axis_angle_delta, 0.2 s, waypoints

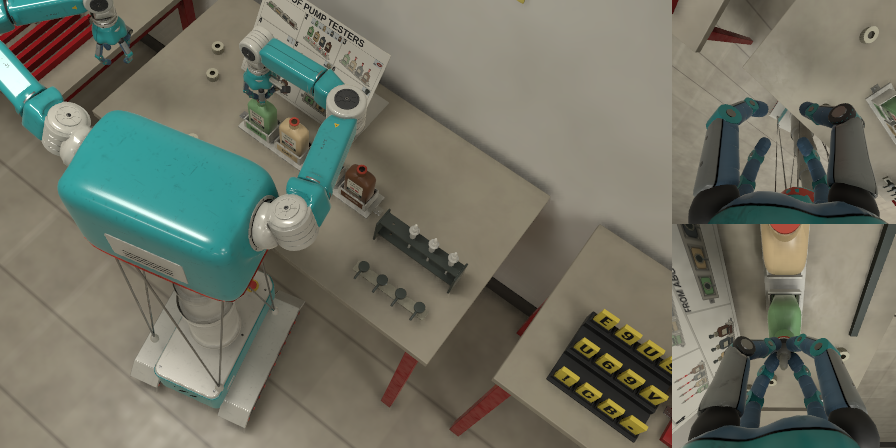R 454 7 172, 1 1 -100, -50 86 0, 14, tips 0 -13 122, 13 0 123, 0 14 123, -14 0 123. L 350 362 279, -1 1 -100, 97 -24 -1, 50, tips 0 31 123, 32 0 123, 0 -32 123, -31 0 123. Base. Camera -539 -561 1796, 40 13 -91, 39 -92 4

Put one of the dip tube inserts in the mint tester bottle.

right position: 0.0 0.0 -0.1; rotation: 0.18 0.96 -0.20 0.1; gripper: 2.3; thumb: 0.0 -0.7 0.0; index: 0.7 0.0 0.0; middle: 0.0 0.7 0.0; ring: -0.7 0.0 0.0
left position: 0.0 0.0 0.0; rotation: 0.44 0.90 -0.03 0.1; gripper: 5.0; thumb: 0.0 0.0 0.0; index: 0.0 0.0 0.0; middle: 0.0 -0.1 0.0; ring: -0.1 0.0 0.0
base: 0.0 0.0 0.0
